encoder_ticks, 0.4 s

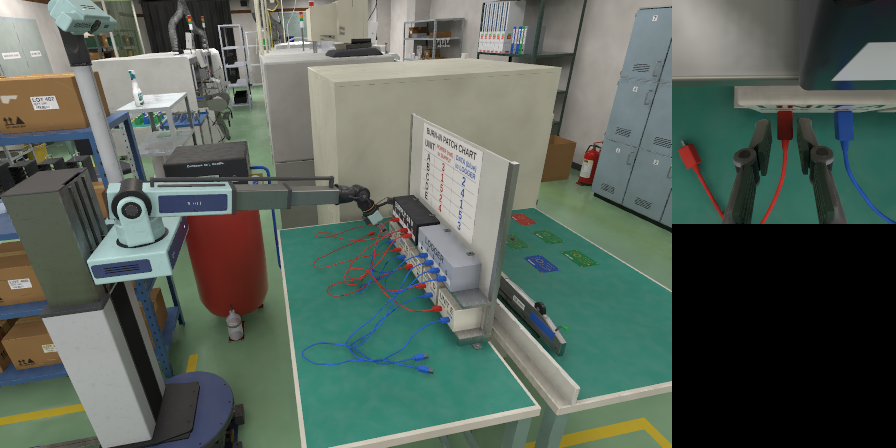R joints -13 80 181 181 -6 -50 14, 955 194 72, 51 3 -86, 4 -100 -2, 24. Torso joints 715. Base. Camera 505 -1264 861, 14 89 -44, 98 -18 -4
1897,2963,181,181,1977,1478,2207,24,715,0,0,2048

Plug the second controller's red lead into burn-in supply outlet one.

1885,2980,168,168,2022,1461,2112,24,715,0,0,2048
